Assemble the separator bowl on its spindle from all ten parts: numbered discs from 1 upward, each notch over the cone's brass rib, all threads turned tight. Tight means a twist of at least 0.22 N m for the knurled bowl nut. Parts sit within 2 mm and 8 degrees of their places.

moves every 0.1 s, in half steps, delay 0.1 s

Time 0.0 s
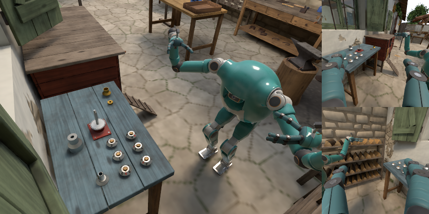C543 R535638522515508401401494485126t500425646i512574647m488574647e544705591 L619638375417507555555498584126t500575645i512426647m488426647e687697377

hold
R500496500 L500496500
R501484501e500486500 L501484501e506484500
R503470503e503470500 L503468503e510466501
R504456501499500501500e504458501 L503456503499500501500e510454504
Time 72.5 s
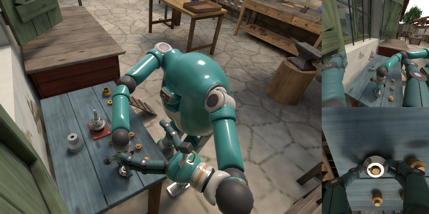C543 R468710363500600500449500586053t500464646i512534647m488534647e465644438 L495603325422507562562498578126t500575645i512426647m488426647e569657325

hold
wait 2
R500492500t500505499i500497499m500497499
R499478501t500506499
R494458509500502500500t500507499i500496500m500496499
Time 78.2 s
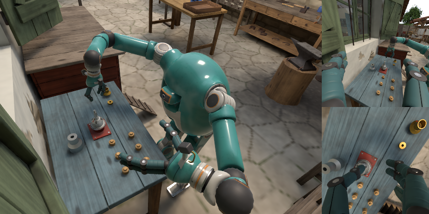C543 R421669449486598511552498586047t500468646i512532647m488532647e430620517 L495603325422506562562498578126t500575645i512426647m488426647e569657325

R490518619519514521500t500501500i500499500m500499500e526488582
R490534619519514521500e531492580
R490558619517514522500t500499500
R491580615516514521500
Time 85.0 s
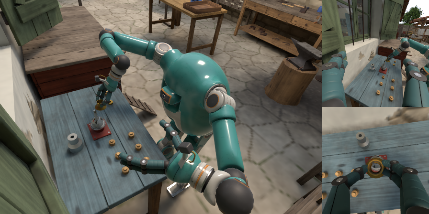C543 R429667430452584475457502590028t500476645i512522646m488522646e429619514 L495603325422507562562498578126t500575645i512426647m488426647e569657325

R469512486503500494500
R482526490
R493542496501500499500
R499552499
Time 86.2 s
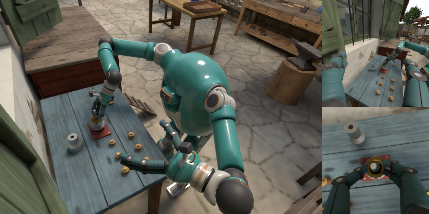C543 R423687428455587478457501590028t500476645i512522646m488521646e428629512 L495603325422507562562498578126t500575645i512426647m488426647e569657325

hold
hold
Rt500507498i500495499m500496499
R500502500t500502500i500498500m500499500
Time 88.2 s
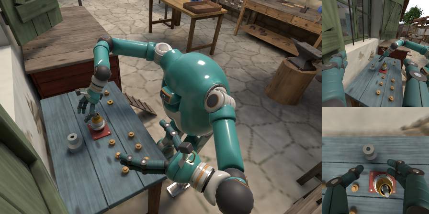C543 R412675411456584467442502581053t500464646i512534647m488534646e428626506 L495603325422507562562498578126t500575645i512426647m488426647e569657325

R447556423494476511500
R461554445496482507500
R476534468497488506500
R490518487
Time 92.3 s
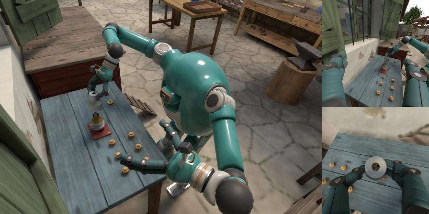C543 R426655431457578454429502570038t500472645i512528647m488527646e434615530 L494603325422507562562498578126t500575645i512426647m488426647e569657325

hold
hold
R493504490504500499500
R487510482510500496500
R487522482508502494500
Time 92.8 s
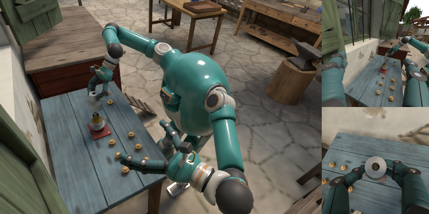C543 R425656431457579455429501570038t500472645i512528647m488527646e433615529 L495603325422507562562498578126t500575645i512426647m488426647e569657325

R491534489506502497500
R496550496
R500556497500500500500
R500558500e496522499
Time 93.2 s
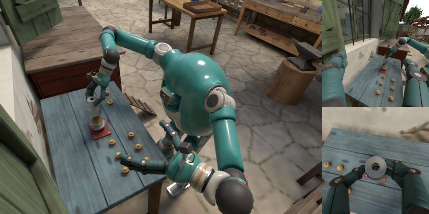C543 R423663428459582460429500571038t500472645i512528647m488527646e431619524 L495603325422507562562498578126t500575645i512426647m488426647e569657325

R500552500
R501542501
R503534500
R501528499
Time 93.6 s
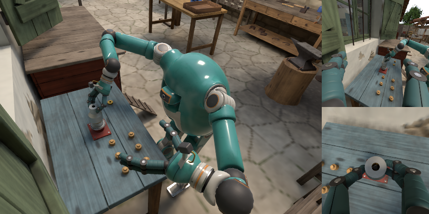C543 R423676428459582460429500571038t500472645i512528647m488527646e430625524 L495603325422507562562498578126t500575645i512426647m488426647e569657325

R500526500
R501524501
R501522501
R500518500
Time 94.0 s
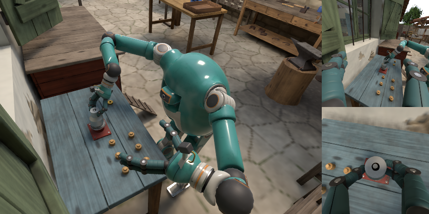C543 R423681428459582460429500571038t500472645i512528647m488527646e430627524 L495603325422507562562498578126t500575645i512426647m488426647e569657325

R500510500
R500504500
hold
hold
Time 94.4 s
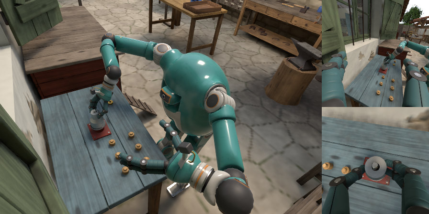C543 R423684428459582460429500571038t500472645i512528647m488527646e430629524 L495603325422507562562498578126t500575645i512426647m488426647e569657325

hold
R500500500t500504499i500496499m500497499
R500502500t500501500i500499500m500499500
Rt500499500i500502500m500502500
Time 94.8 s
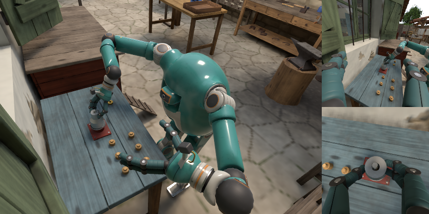C543 R423684428459582460429500571039t500471645i512528647m488527646e430629524 L495603325422507562562498578126t500575645i512426647m488426647e569657325

Rt500498500i500503500m500503500
Rt500497500i500504500m500504500
Rt500494500i500505500m500505500
Rt500495500
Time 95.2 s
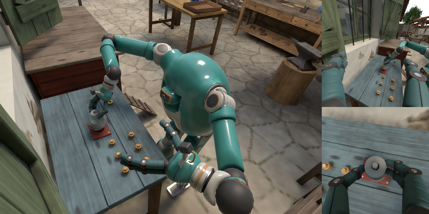C543 R423684428459582460429500571045t500468646i512531647m488531646e430629524 L495603325422507562562498578126t500575645i512426647m488426647e569657325

Rt500497500m500503500
R500498500
R500490500
R501478501
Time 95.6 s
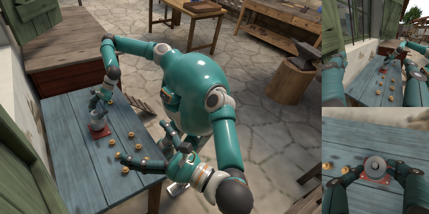C543 R423684428459582460429500571052t500465646i512534647m488534646e430629524 L495603325422507562562498578126t500575645i512426647m488426647e569657325

R502458510503500497500
R500442520504500496500t500504500i500496500m500496500
R500440540508500491500t500505500i500495500m500495500
R502454561514500486500t500505500i500495500e523454545
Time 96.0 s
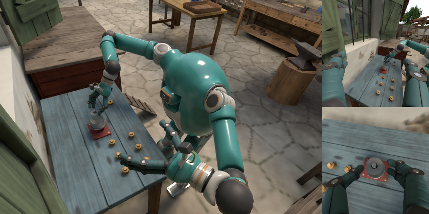C543 R424676430460583461429500571051t500465646i512533647m488533646e431624526 L495603324422506562562498578126t500575645i512426647m488426647e569657325

R502488583521500481500
R504526599524500479500m500498500
R504566607524498476500m500499500
R501586607524500476500
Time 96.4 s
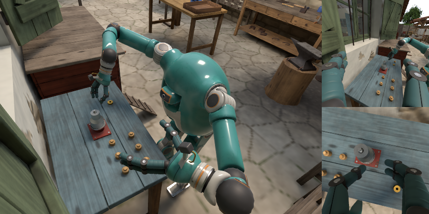C543 R425673447472592472429500571042t500470646i512529647m488529646e436618537 L495603325422506562562498578126t500575645i512426647m488426647e569657325

R501596607525500474500
R504596605527500476500
R504586593522500480500
R502572575517500483500
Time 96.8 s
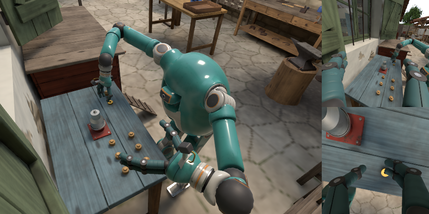C543 R426695473492599492429500570042t500470646i512529647m488529646e443622551 L495603325422507562562498578126t500575645i512426647m488426647e569657325

R502550552513500487500
R500528531508500494500
R499512516504500499500
hold
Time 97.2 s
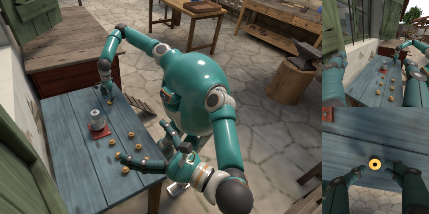C543 R427704483499600499429500570042t500470646i512529647m488529646e444624553 L495603325422507562562498578126t500575645i512426647m488426647e569657325

R500500500
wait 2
R503506497
R507514496
R507524496501500499500
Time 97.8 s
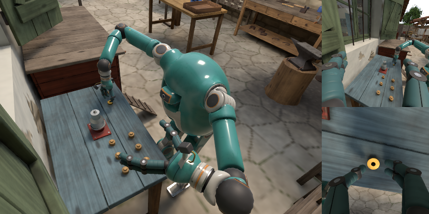C543 R427705484499600500429500570042t500470646i512529647m488529646e443625553 L495603325422507562562498578126t500575645i512426647m488426647e569657325

R506530497t500505500i500495500m500496500
R503526497m500495500e493504490
R500518500t500505500i500495500m500495500e496500493
Rt500505500i500495500m500495500
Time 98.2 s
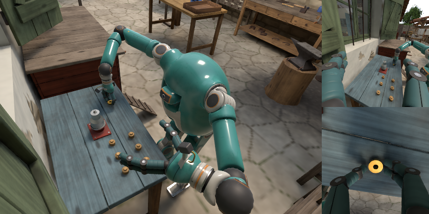C543 R428711483500600501429500570035t500474646i512525647m488526646e442626551 L495603325422507562562498578126t500575645i512426647m488426647e569657325

R501504501t500502500i500495500m500495500
Rt500499500i500495500m500495500
Rt500502500i500499500m500499500
Rt500507498i500498499m500499499
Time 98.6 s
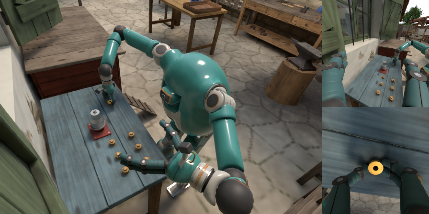C543 R428712483500600500429500570029t500475646i512521647m488521647e442626551 L495603325422507562562498578126t500575645i512426647m488426647e569657325

Rt500511497i500496498m500497499
R500498500t500511496i500493497m500494498
R500490500t500509497
R500480497500498500500i500492498m500493498
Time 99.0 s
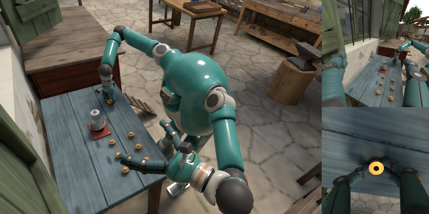C543 R428711483500600500429500570026t500479645i512522647m488522647e442626551 L495603325422507562562498578126t500575645i512426647m488426647e569657325

R499462493500492500500
R497444486500482500500
R498426467500460500500
R495412448500438500500
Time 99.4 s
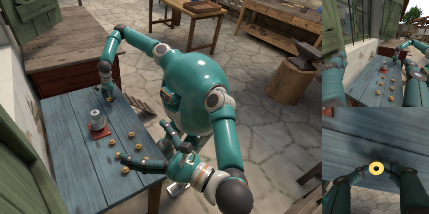C543 R428702481500600500422500563026t500479645i512522647m488522646e442623550 L495603325422507562562498578126t500575645i512426647m488426647e569657325

R492406425500420500500
R491406407500412500500
R490410398500410500500e459484407
R490414395499408501500
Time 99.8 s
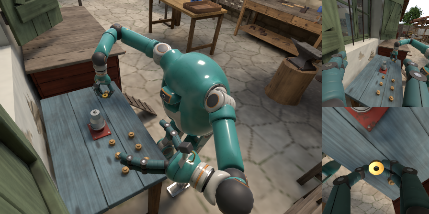C543 R426684466500600500401500517026t500479645i512522647m488522646e437621540 L495603325422507562562498578126t500575645i512426647m488426647e569657325

R490430395499408501500
R490448395500408500500
R490470401500408500500
R491486412500408500500
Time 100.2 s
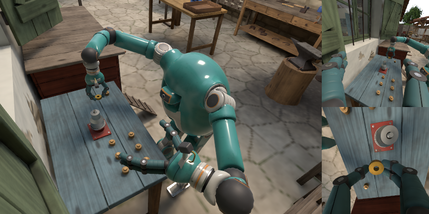C543 R424669444501600500413501451026t500479645i512522647m488522646e430619518 L495603325422507562562498578126t500575645i512426647m488426647e569657325

R492500434499414501500e496504432
R495510453499422501500
R497516475499442501500
R498518490500464500500
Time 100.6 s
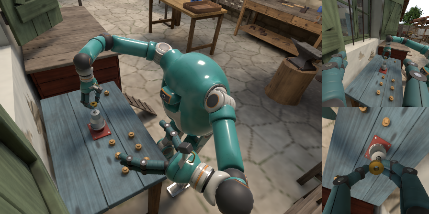C543 R422668429501600501459501409026t500479645i512522647m488522646e429620502 L495603324422507562562498578126t500575645i512426647m488426647e569657325

R500512497499482501500
hold
hold
hold
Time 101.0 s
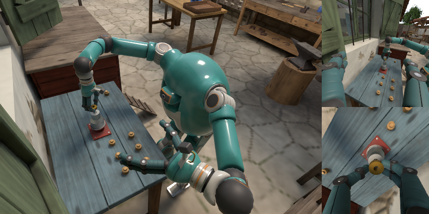C543 R422671427501600500475501403026t500479645i512522647m488522646e428622501 L495603325422507562562498578126t500575645i512426647m488426647e569657325

hold
R501504501499500501500
R501510501499500504500
R501512501499502504500
R501512501
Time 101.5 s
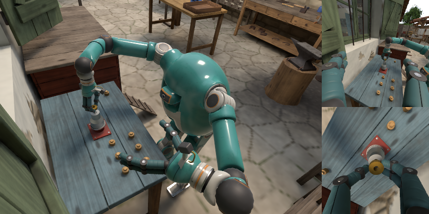C543 R422672427499600500475500403026t500479645i512522647m488522646e428622501 L495603325422507562562498578126t500575645i512426647m488426647e569657325

R500510500499500501500
R500508500
R500504500
R500502500
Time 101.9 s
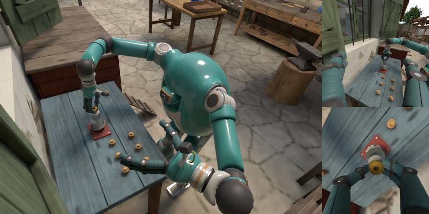C543 R423674428498600499475498403026t500479645i512522647m488522646e428624502 L495603325422507562562498578126t500575645i512426647m488426647e569657325

hold
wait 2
R500502500
R500504500501500499500
R500506500503500497500
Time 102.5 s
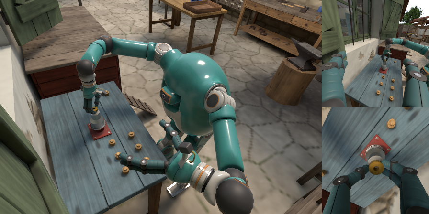C543 R423675427498600499475499403026t500479645i512522647m488522646e428624502 L495603325422507562562498578126t500575645i512426647m488426647e569657325

R499506499
hold
R500500500500504500500
R500500500499526499500
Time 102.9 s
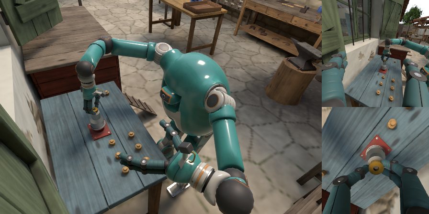C543 R423676427499600500473500404026t500479645i512522647m488521646e428624501 L495603325422507562562498578126t500575645i512426647m488426647e569657325

R500500500500552497500
R500500500501582499500
R501500499500606500500
R501500499500618500500e501488501
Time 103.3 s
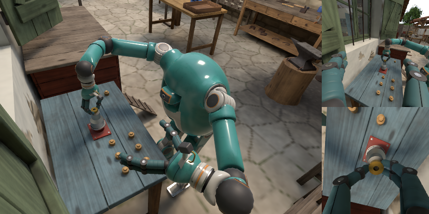C543 R423676427500600500426500433026t500479645i512521647m488521646e428624501 L495603325422507562562498578126t500575645i512426647m488426647e569657325

R501500499499620499500
R501500499500618497500
R501500499500620497500
R501500499501620499500
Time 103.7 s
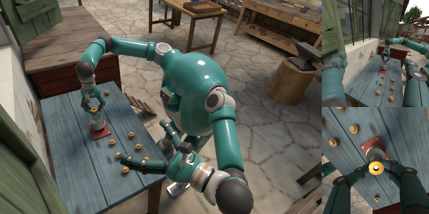C543 R423676427500600500400500503026t500479645i512521647m488521646e428622501 L495603325422507562562498578126t500575645i512426647m488426647e569657325

R500500500501620499500e503486500
R500500500499620499500
R499500499499620499500
R499500499500620497500
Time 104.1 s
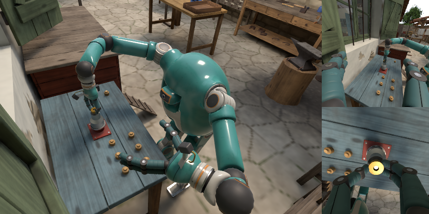C543 R423676427500600500439500579026t500478645i512521647m488521646e429620501 L495603324422507562562498578126t500575645i512426647m488426647e569657325

R499500499501620499500
R500500500501620499500
R500500500499620499500e503486503
R499500501499620499500
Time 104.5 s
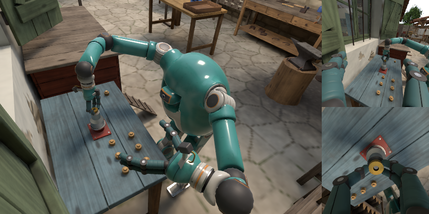C543 R423676426500600500522500597026t500478645i512521647m488521646e429619501 L494603324422507562562498578126t500575645i512426647m488426647e569657325

R499500501500618500500
R500500500501620499500
R500500500500620497500
R499500501499620499500e503486500
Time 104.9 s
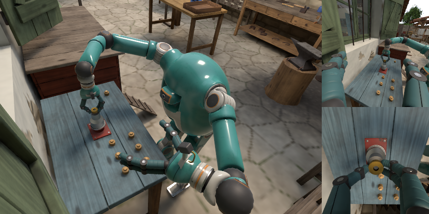C543 R422676427500600500589500545026t500478645i512521647m488521646e430616501 L495603325422507562562498578126t500575645i512426647m488426647e569657325

R500500503500620500500
R501500501500620500500
R501500501500620497500
R501500501500620497500
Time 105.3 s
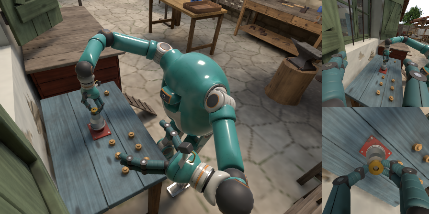C543 R422676427500600500591500459026t500478645i512521647m488521646e430614501 L495603324422507562562498578126t500575645i512426647m488426647e569657325

R501500501501616499500e504486499
R501500501500596500500
R501500501500570500500
R501500501500538500500
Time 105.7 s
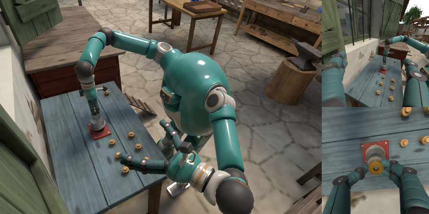C543 R422676427500600500533500406026t500478645i512521647m488521646e431611501 L495603325422507562562498578126t500575645i512426647m488426647e569657325

hold
hold
hold
R500500500500498500500t500504499i500496499m500497499
R500498500500494500500t500501500i500499500m500499500
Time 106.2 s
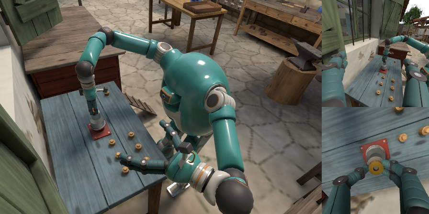C543 R422676427500600500528500404026t500478645i512521647m488521646e431611501 L495603325422507562562498578126t500575645i512426647m488426647e569657325

R500498500500486500500t500498500i500501500m500501500
R500498500500474500500t500497500i500503500m500503500
R500498500500440500500t500497500i500503500m500504500
R499500499500406500500e499506501
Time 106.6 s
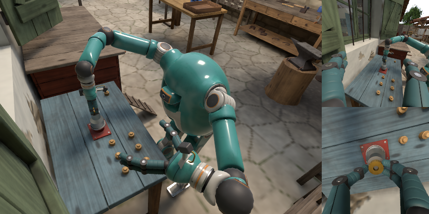C543 R422675427500600500543500410031t500475646i512524647m488523647e431612501 L495603325422507562562498578126t500575645i512426647m488426647e569657325

R499500499499390501500i500502500
R499500499499386501500t500499500
R500500500501386501500
R499500499501386501500
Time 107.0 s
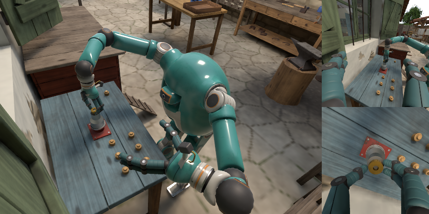C543 R422675427500600500591500459035t500474646i512526647m488526647e430613501 L495603325422507562562498578126t500575645i512426647m488426647e569657325

R499500499499386501500
R500500497499386501500e499506501
R500500500500386503500
R501500499500388503500
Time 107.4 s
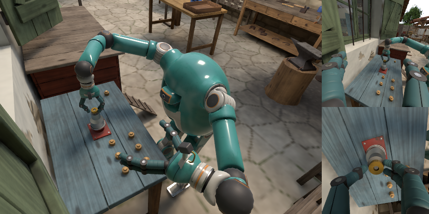C543 R422676427500600500591500541035t500473646i512526647m488526647e430616501 L495603325422507562562498578126t500575645i512426647m488426647e569657325

R501500499500386500500
R501500499500386500500
R500500500500386503500
R501500501500386503500
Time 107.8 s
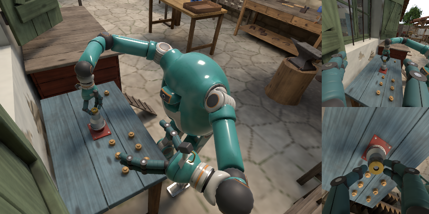C543 R422675426500600500531500595035t500473646i512526647m488526647e429618501 L495603325422507562562498578126t500575645i512426647m488426647e569657325

R503500500500386500500e500502500
R503500500500386500500
R500498500499386501500
R501500501500386503500
